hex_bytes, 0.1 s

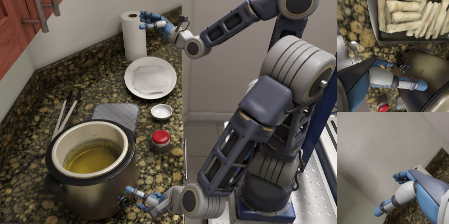R -90 436 975, -99 -17 -3, -2 -1 100, 81, tips 13 -10 103, 18 89 104, 3 90 105, -11 90 102. L -77 677 453, -74 9 66, -1 -99 12, 60, tips 53 11 96, 18 -89 104, 4 -34 53, -8 -32 49. Camera 1709, 0 66 75, 100 0 0

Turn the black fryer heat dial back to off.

80D7F47FF80A7EB7C80008008008008008008008008008008008008008027F6823800800800417800800800800800800800800800800800800
